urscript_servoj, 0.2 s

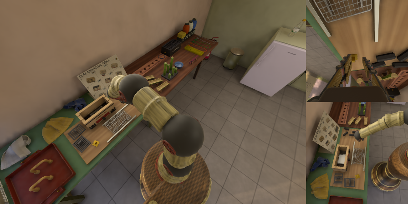R joints 0 8 71 60 -43 50 -56, 588 -141 83, -2 -52 -85, 100 -5 0, 35. Torso joints 238. Base. Camera 33 144 939, 43 -38 -82, -66 -76 0
servoj([-0.0046, 0.1482, 1.2388, 1.0506, -0.7429, 0.8792, -0.9799])
rq_move(187)
set_torso([0.238])
set_base([0.000, 0.000, 0.0000])

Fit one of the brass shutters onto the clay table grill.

servoj([0.0319, 0.1481, 1.2499, 1.0564, -0.7928, 0.8908, -0.9527])
set_base([0.000, 0.000, 0.0001])
